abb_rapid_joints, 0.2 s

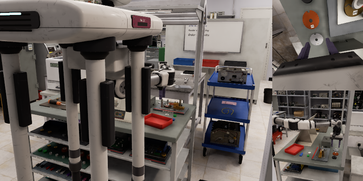R joints 25 87 -86 50 85 -91 117, 922 4 50, 0 -1 -100, -100 2 0, 54. Torso joints 662. Base. Camera -631 -473 514, 89 39 -25, 41 -91 1
MoveAbsJ [24.7,87.5,-86.2,50.5,85.1,-91.3,116.6], vmax, fine, tool0;
g_MoveTo 54.0;
Set_torso [661.7];
Set_base [0.0,0.0,0.0];

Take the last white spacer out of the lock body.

MoveAbsJ [31.5,89.7,-83.7,61.1,86.1,-95.5,120.5], vmax, fine, tool0;
g_MoveTo 33.2;
